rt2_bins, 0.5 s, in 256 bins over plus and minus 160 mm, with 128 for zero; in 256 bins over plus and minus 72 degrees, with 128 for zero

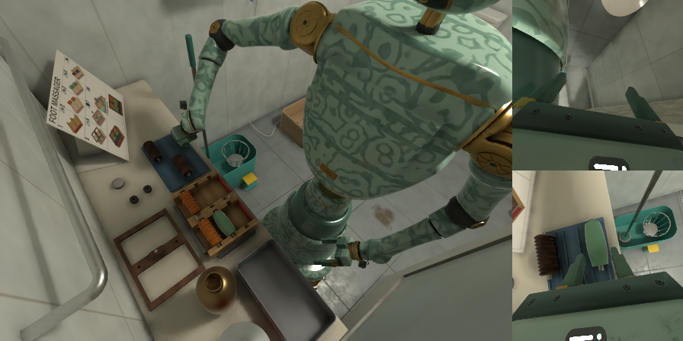R 339 -544 830, 3 -55 -83, -100 4 -6, 47. L 175 135 635, 46 -61 -64, 89 29 36, 110. Base. Camera 602 141 1606, -41 -39 -83, -75 66 6

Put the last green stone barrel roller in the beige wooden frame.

0 130 119 122 133 128 129 147 128 128 128 128 128 128 0 128 128 128
